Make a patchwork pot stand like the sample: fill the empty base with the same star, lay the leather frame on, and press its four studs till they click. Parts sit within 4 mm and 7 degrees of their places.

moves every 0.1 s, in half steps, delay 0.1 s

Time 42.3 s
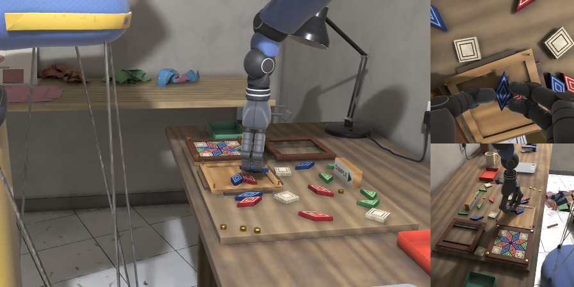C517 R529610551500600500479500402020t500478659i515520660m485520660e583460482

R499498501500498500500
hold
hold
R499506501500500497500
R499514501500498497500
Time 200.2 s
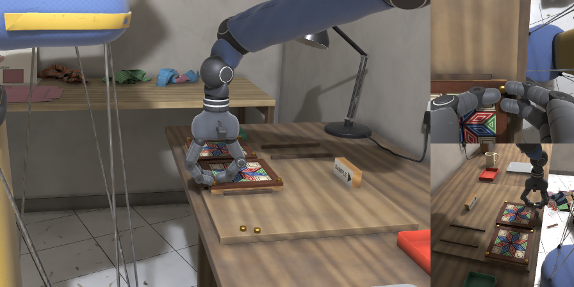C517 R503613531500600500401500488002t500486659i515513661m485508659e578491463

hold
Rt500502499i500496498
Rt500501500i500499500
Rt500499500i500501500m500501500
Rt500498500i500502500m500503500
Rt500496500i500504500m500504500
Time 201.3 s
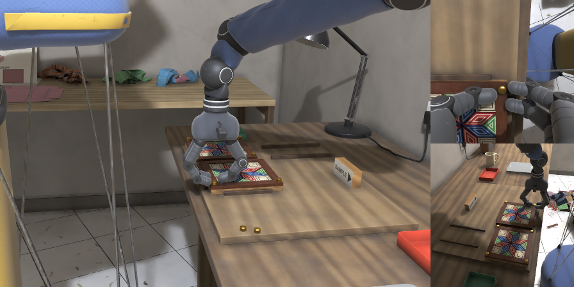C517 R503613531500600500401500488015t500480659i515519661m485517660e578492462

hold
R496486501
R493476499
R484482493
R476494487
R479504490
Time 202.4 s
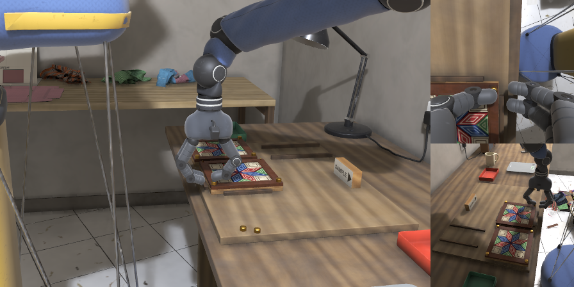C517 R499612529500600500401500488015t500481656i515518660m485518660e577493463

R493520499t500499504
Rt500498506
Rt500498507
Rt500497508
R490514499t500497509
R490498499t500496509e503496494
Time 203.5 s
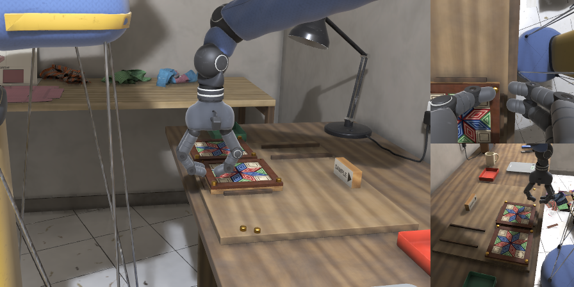C517 R500604525500600500401500487018t500477664i515518660m485518660e580486463

R540484396499494501500e513468356
R540500391499494501500e502478339
R542514395500494500500e489484337
R539524404500494500500e479488342
R532532419e472496366
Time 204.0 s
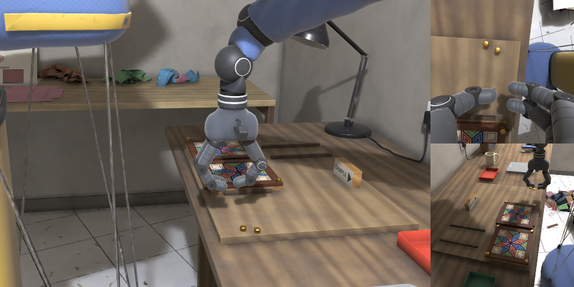C517 R512604497500600500402500482015t500480659i515518660m485518660e582477428

R524532439500496500500
R512526465
R503518486
R500512497
R500506500
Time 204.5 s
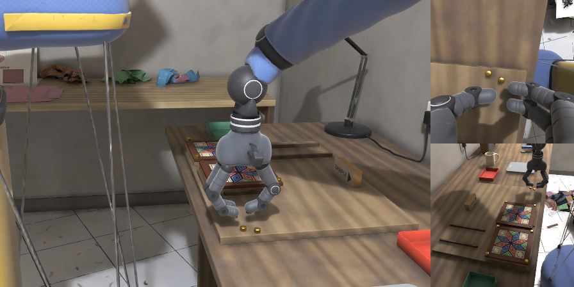C517 R517611485500600500402500479015t500480659i515518660m485518660e576478406

R499502499
R497500500
hold
hold
R500514500
R503528497
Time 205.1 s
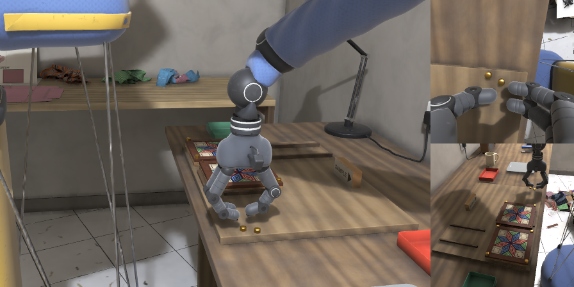C517 R517612485500600500402500479015t500480659i515518660m485518660e576479405

R500530497
R497520500
R499510501
hold
hold
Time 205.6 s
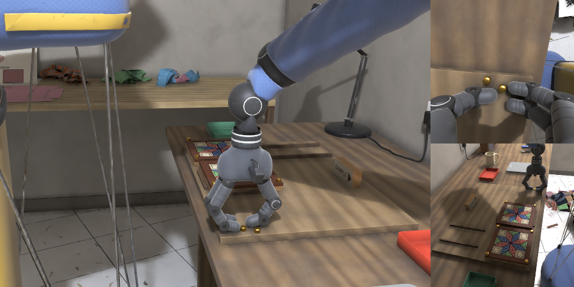C517 R518619484500600500402500479015t500480659i515518660m485518660e574483404

hold
Rt500505500i500495500m500495500
hold
Ri500495500m500495500
Rt500504500i500495500m500495500
Rt500501500i500499500m500495500
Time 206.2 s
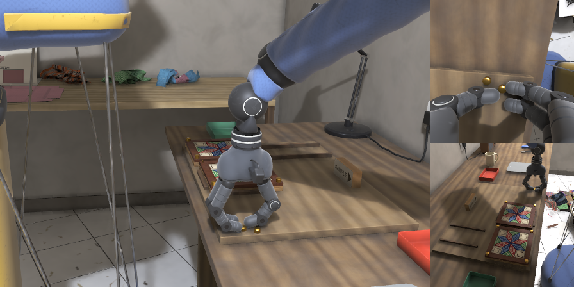C517 R518619484500600500402500479006t500485659i515514660m485514660e574483404

Rt500499500i500500499m500495500
Rt500501499i500499499m500500499
Rt500503498i500497499m500500499
hold
hold
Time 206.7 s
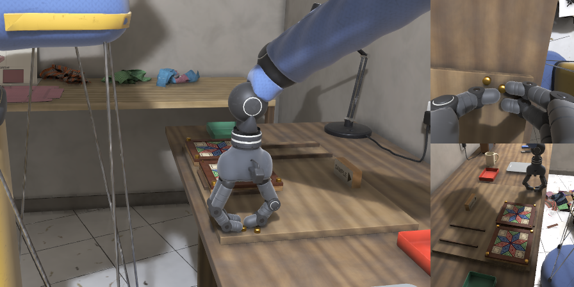C517 R518619484500600500402500479004t500485659i515514660m485509659e574483404

R496486507
R493468516e511480520
R486460545499498499500e517496548
R477464584499496499500i500496498
R467474611497494500500m500499500
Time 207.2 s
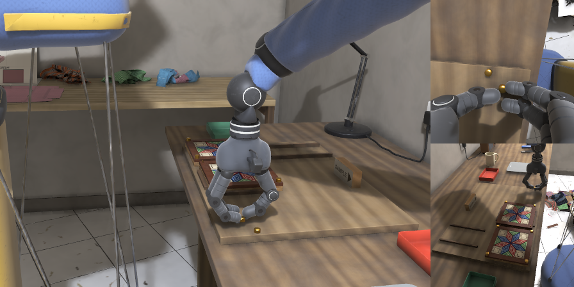C517 R516613489500600500402500479003t500485659i515514661m485509659e576482410

R466480623499494499500
R464484625500496500500e511512648
R461486625500496500500i500495498e503508648
R461488630500494500500e493510647
R460490632499494499500e486512643
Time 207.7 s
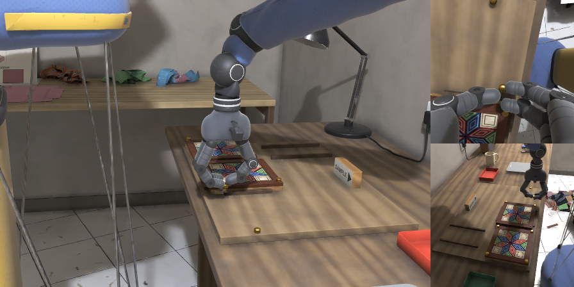C517 R508608521500600500403500474003t500485659i515514660m485509659e581486451

R461492633500494500500e476510636
R461496633501494499500e470508628
R463498626501494499500e467496625
R466500612e473458627
R472502591500496500500e477448609
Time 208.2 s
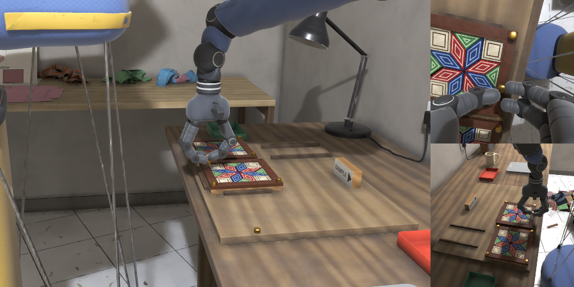C517 R498607557500600500405500469003t500485659i515513661m485508659e573488490

R482502558e483476560
R490504527e492502517
R496502513503500500500e497504503
R497500509
R497500506
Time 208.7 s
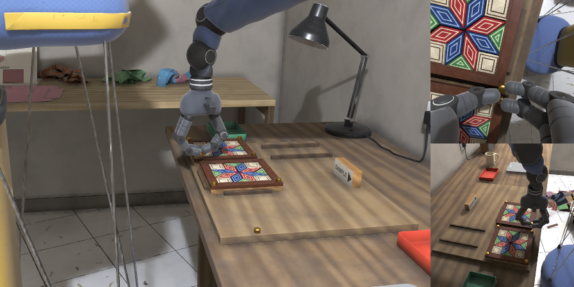C517 R493609571500600499406500467003t500485659i515513661m485508659e569482507

hold
hold
hold
hold
hold
hold
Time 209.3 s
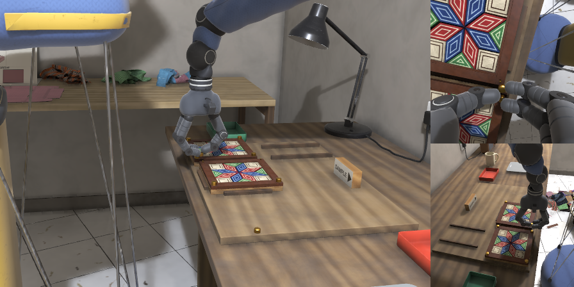C517 R493609572500600500406500467003t500485659i515513661m485508659e569482507

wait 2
R504508496
R508516491
R506514494
R500510500
R496508501
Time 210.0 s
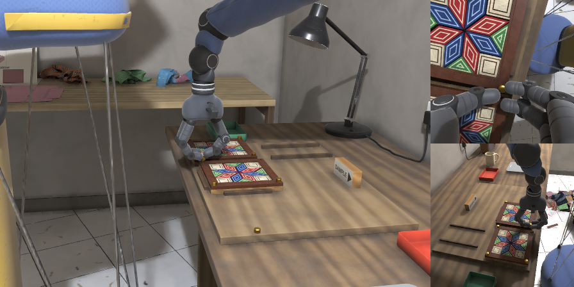C517 R495611571500600500406500467003t500485659i515513661m485508659e569483505

R496506501
hold
hold
Rt500502499i500496498
Rt500501500i500499499
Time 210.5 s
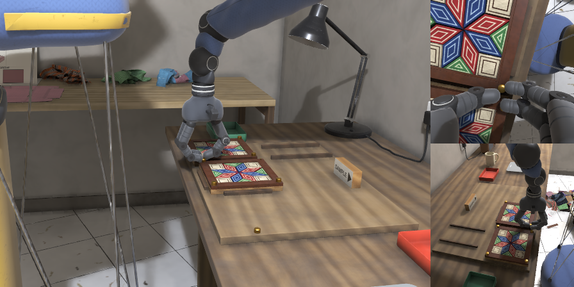C517 R495612571500600500406500467003t500485659i515513660m485508658e569484505

Rt500499500i500501500m500501500
Rt500498500i500502500m500502500
Rt500496500i500504501m500504501
Rt500495500i500505500m500506501
Rt500497500m500511503
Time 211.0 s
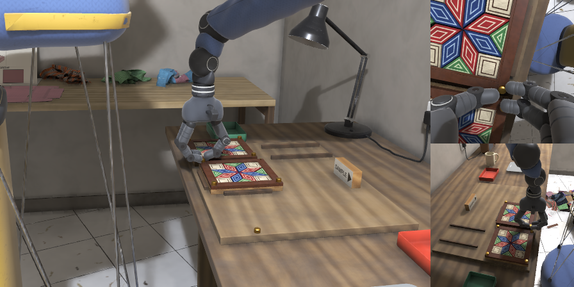C517 R495613571500600500406500467006t500483659i515515660m485508657e569484505

Rm500512503
Rm500510503
Rm500503501
Rm500499500
R496488499
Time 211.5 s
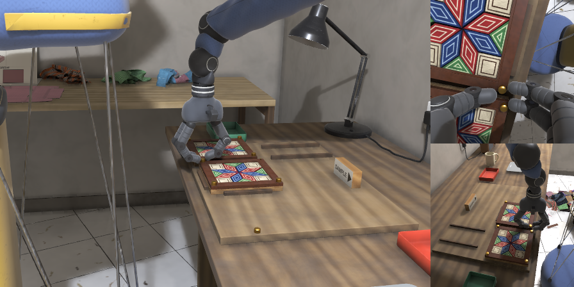C517 R495613571500600500406500467017t500480659i515519660m485521660e569484505

R493478496m500498500
R486482489
R480494483
R484504487
R491510494
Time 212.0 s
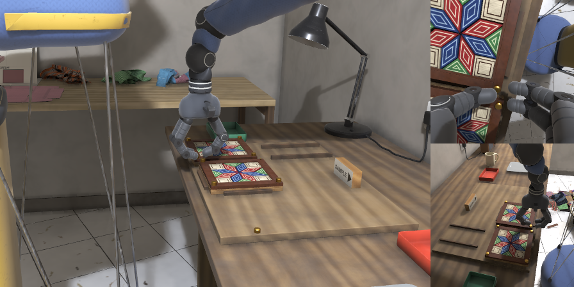C517 R492610568500600500406500467016t500480659i515519660m485519660e569483505

R496514499
R496516499
R496522499
R494524500
R493522499
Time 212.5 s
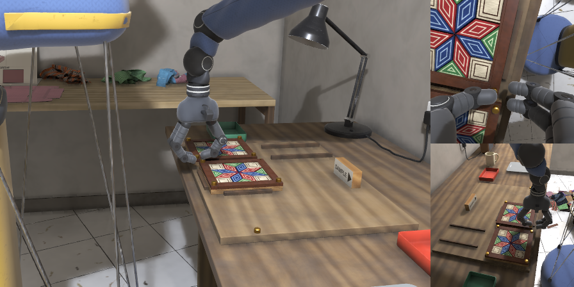C517 R492612568501600501406501467015t500481655i515519660m485519660e569485505

hold
Rt500498507
hold
R491514497t500498508
R491498497t500497509
R493478493t500497510
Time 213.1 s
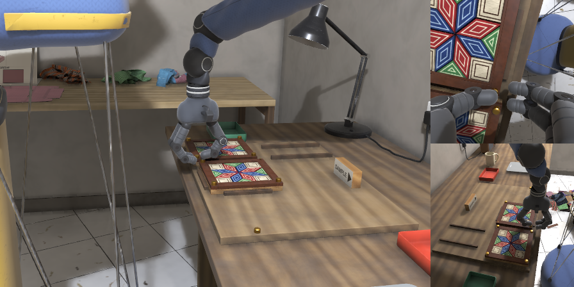C517 R492612568501600501405501467015t500481655i515519660m485519660e568485505

R503462477t500497508
R515450456t500499502e529460462
R528456421499498501500t500501496e542456429
R540470391t500502495e547466395
R546484377e547476372
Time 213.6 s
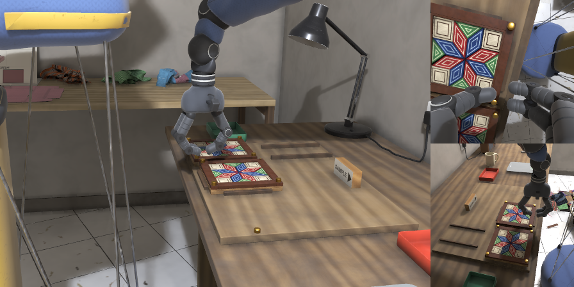C517 R496602555500600500406500466017t500479661i515519660m485519660e574478497

R549494374500498500500e540480363
R547500375t500500499e533482355
R544504378499498501500
R543506379
R543510379497498500500e506486343
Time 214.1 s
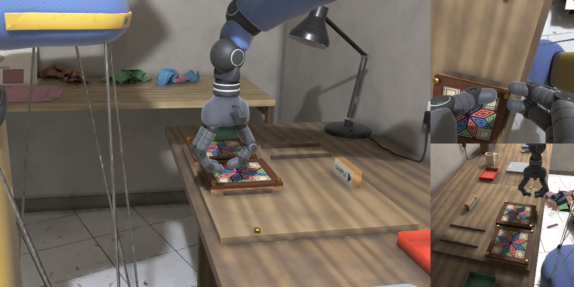C517 R510602520500600501406500465016t500480659i515519660m485519660e584473459

R542516384e497484343
R542520387500498500500e485484336
R537524396
R532526413
R519524443
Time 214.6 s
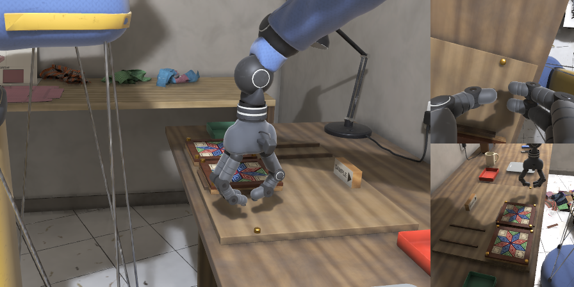C517 R521608489500600500407500463016t500480659i515519660m485519660e582469418

R510518473e478516442
R504512490e480524458
R501506496e483520466
R500502497e487512476
R499502499e491508483
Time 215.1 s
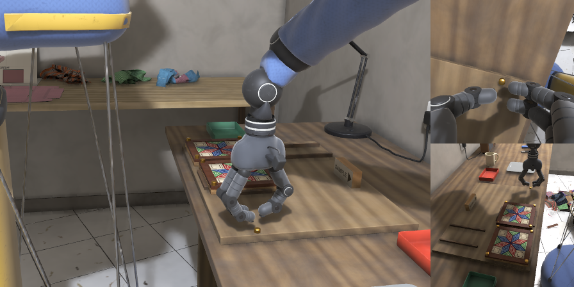C517 R524612483500600500407500464016t500480659i515519660m485519660e576473403

R497500500
hold
hold
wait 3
R497498503
hold
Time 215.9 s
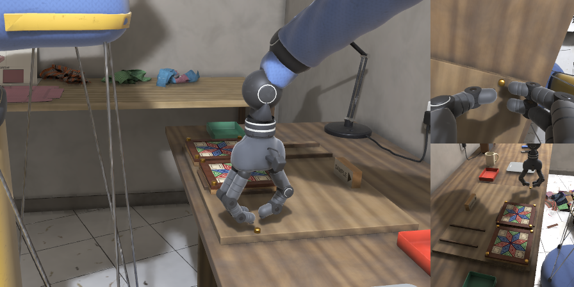C517 R524612482500600500407500464016t500480659i515519660m485519660e576474401

hold
R499512499
R501528496
R500528497
R499520499500498500500
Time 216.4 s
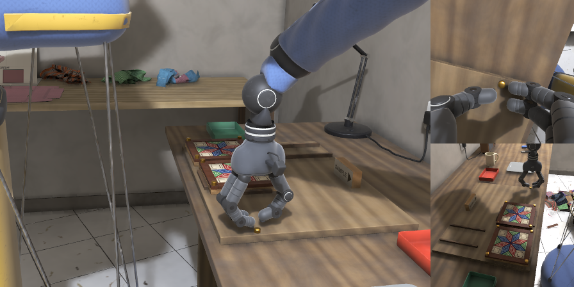C517 R524616482500600500407500464016t500480659i515519660m485519660e575476401

R499510501
hold
hold
hold
Rt500505500i500495500m500495500
hold
